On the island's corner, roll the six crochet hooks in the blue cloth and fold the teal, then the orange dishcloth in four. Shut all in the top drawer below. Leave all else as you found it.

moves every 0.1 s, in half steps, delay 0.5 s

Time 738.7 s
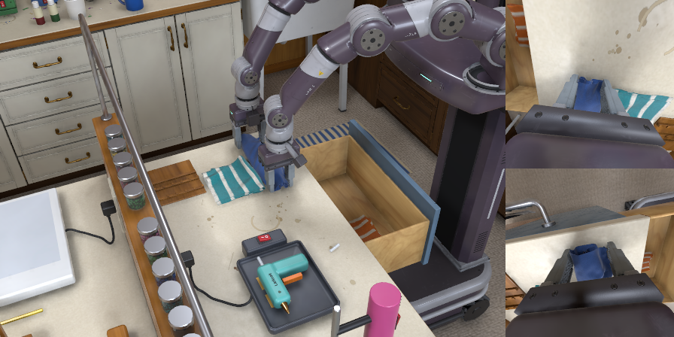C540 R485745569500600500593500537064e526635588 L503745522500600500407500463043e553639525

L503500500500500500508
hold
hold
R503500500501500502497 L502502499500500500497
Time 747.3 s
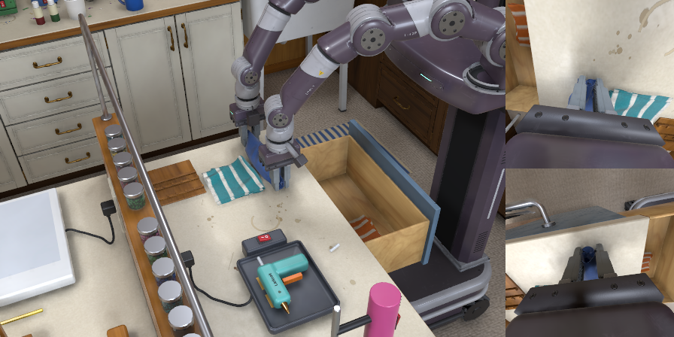C540 R485745569500600500593500537025e526635588 L503744522500600500407500462018e553639525

hold
hold
R502500499 L503498500
R500500500501500502497 L503498500500500500497
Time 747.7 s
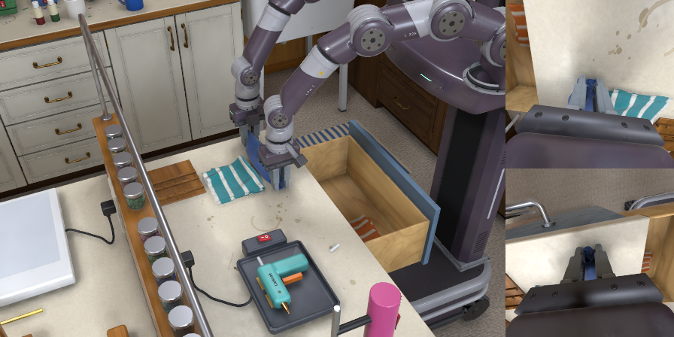C540 R485745569500600500593500537022e526635588 L503745522500600500407500462018e553639525

hold
R503500500 L502500499
hold
R503500500500500500497 L503500500500500500497
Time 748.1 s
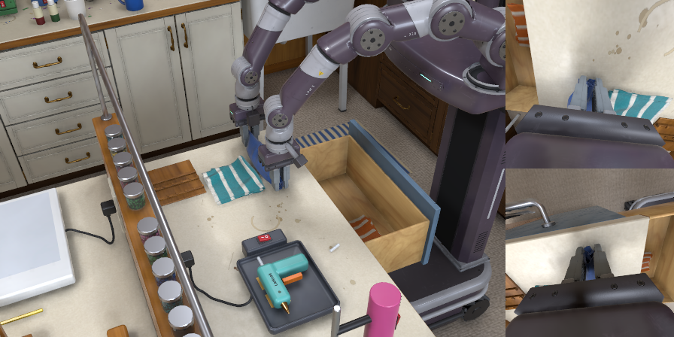C540 R485745569500600500593500537019e526635588 L503744522500600500407500462015e553639525

hold
R500500500500500500497
hold
hold
hold
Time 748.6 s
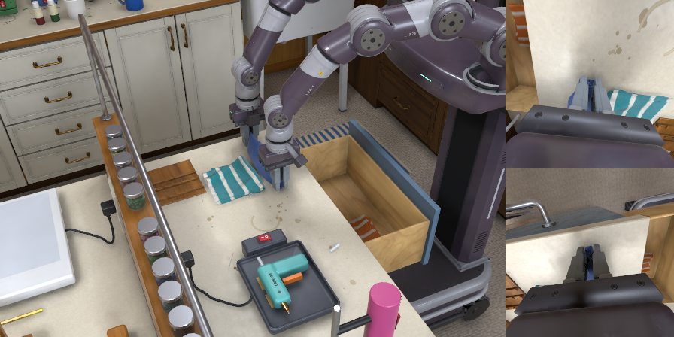C540 R485745569500600500593500537014e526635588 L503744522500600500407500462009e553639525

L502500499500500500505
hold
R500498500500500500503 L501498502500500500497
hold
L503498500500500500497
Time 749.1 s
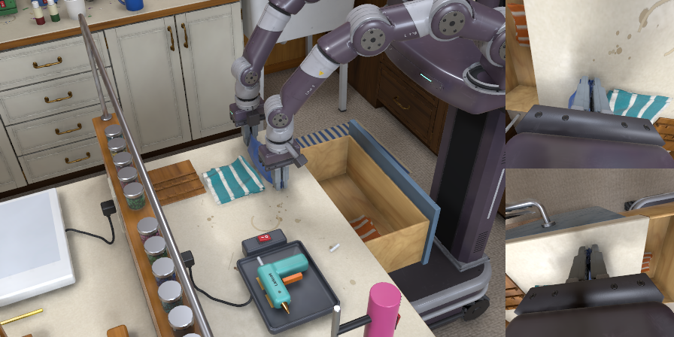C540 R485745569500600500593500537011e526635588 L503744522500600500407500462009e553639525

R503498500498500501497
L502500499500500500503
hold
hold
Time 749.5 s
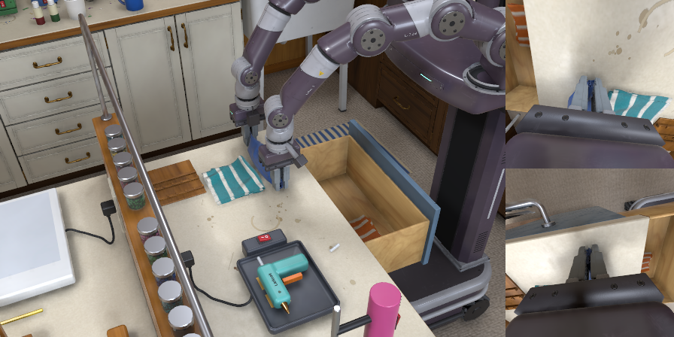C540 R485745569500600500593500538014e526635588 L503744522500600500407500462012e553639525

hold
R503498500501500502497 L503498500500500500497
hold
hold
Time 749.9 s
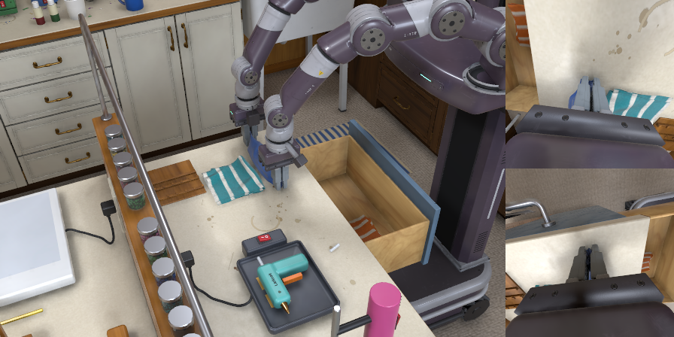C540 R485745569500600499593500538011e526635589 L503745522500600500407500462011e553639525

hold
hold
R500496500
R500496500500500500497 L502498499500500500497
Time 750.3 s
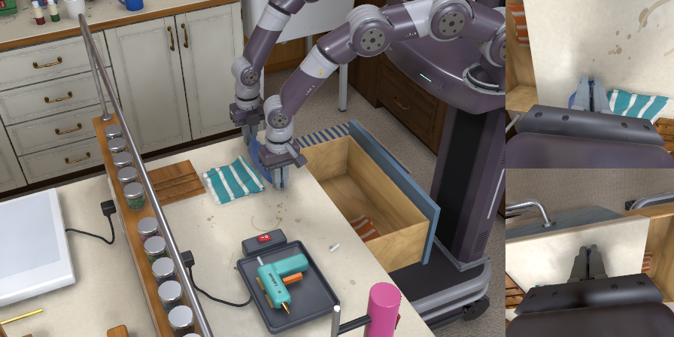C540 R485745569499600500593501538008e526635588 L503744522500600500407500462007e553639525

hold
hold
L503498500500500500507
hold
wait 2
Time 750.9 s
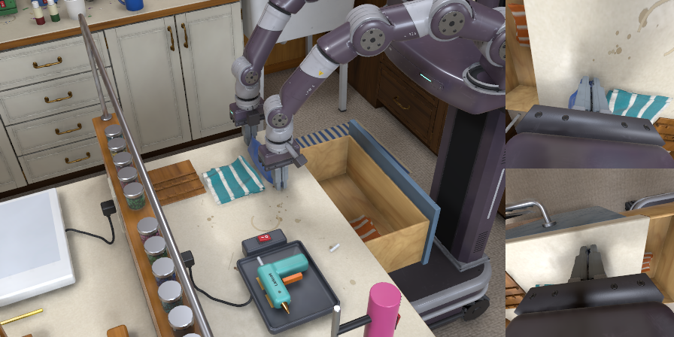C540 R485745569500600500593500538006e526635588 L503744522500600500407500462006e553639525

hold
hold
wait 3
R503492500 L503492500
R504484499 L503486500
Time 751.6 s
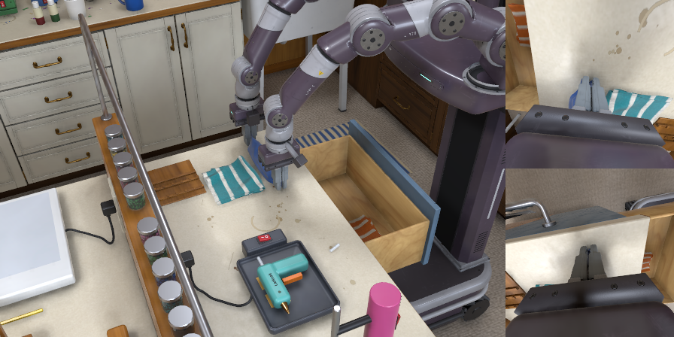C540 R485745569500600500593500538006e526635588 L503744522500600501407500462006e553638525

R504480499 L504482502
R506480501 L504480502
R506480501 L503480503
R503478500500500497500 L504480502499502498500
R503480500 L503480500
R503482500 L501482502
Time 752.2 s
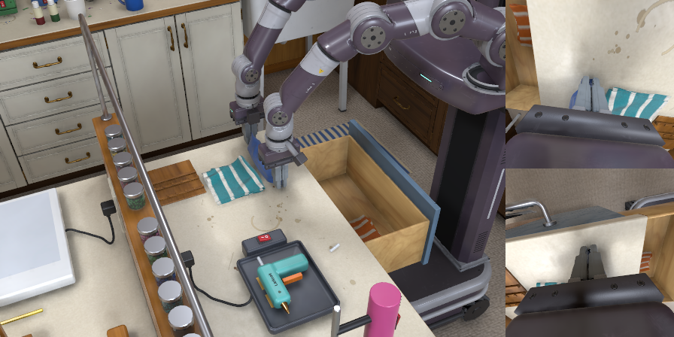C540 R485743569499600500593501538006e527633588 L503742522500600500407500462006e554636525

R504488499 L503488500
L503494500
L503498500
hold
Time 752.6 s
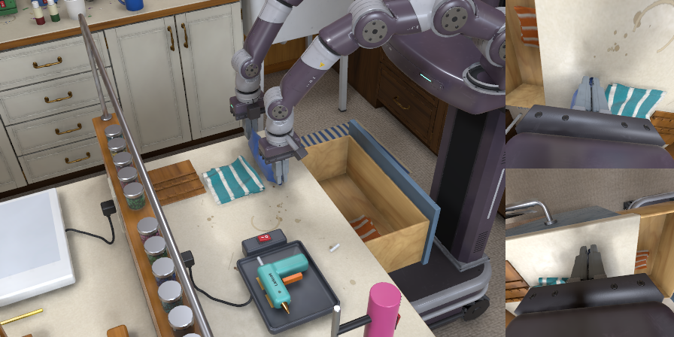C540 R486739569501600500593499538006e527630589 L504738523500600500407500463006e554633526

hold
hold
hold
hold
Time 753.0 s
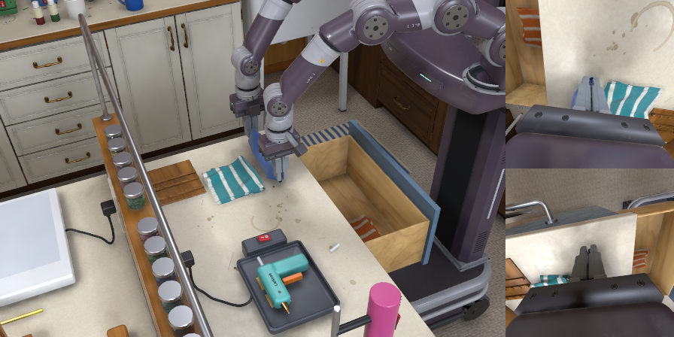C540 R486738569501600500593499538006e528629589 L504737523501600500407501463006e554632526

hold
hold
hold
hold
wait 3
